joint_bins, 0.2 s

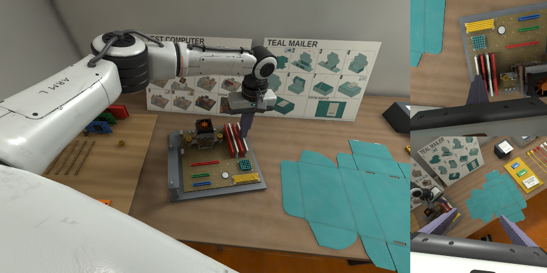R joints 120 56 -69 126 -72 107 -85, 366 -219 390, 43 3 -90, -34 -92 -19, 128. L joints 88 11 -100 62 93 -79 -99, 563 68 64, 1 -1 -100, -52 86 -1, 0. Torso joints 384. Base. Camera 137 30 529, 59 26 -77, 40 -92 0

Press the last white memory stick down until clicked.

128 128 128 128 128 128 128 255 129 128 129 128 128 127 128 0 128 128 128 128
